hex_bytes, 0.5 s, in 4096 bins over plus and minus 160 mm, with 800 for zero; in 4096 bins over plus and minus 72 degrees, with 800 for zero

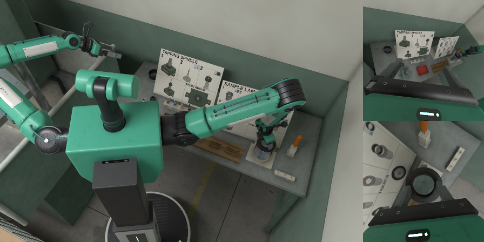R 444 1302 811, 28 96 7, 27 -1 -96, 67. L -334 937 1099, 76 58 31, 53 -27 -80, 110. Base. Camera 2283, -1 81 59, 100 1 0

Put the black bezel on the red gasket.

7FE80380D8008008007C17FE8007FB800800800000800800800
